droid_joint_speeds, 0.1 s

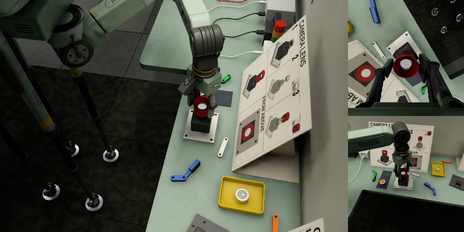R joints -44 111 80 108 67 92 62, 664 -107 112, 0 0 -100, -79 61 0, 61. Torso joints 579. Base. Camera 735 -716 866, -15 59 -80, 98 20 -4

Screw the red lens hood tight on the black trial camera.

[-0.02, 0.13, 0.08, 0.00, -0.09, -0.11, -2.06, 0.49, 0.000, 0.000, 0.000, 0.00]
